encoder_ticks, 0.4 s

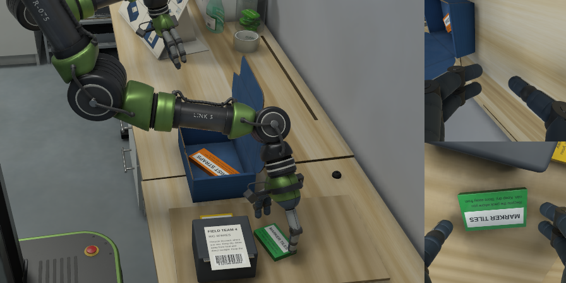R joints 12 17 66 -39 -67 -106, 571 -385 55, 0 0 -100, -26 97 0, 100, tips 0 -59 146, 12 58 147, -12 58 147. L joints 21 -6 103 8 -88 -100, 461 239 133, 26 -68 -68, 0 70 -71, 30, tips 0 24 145, 12 -23 147, -12 -23 146. Torso joints 716. Base. Camera 222 -1193 922, 19 78 -60, 98 -21 3
2179,2238,2800,1609,1281,841,100,0,-59,146,12,58,147,-12,58,147,2285,1978,3222,2139,1051,910,30,0,24,145,12,-23,147,-12,-23,146,716,0,0,2048

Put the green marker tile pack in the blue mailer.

2182,2246,2769,1606,1297,852,100,0,-59,146,12,59,147,-12,58,147,2285,1978,3221,2139,1050,910,30,0,24,145,12,-23,147,-12,-24,146,716,0,0,2048
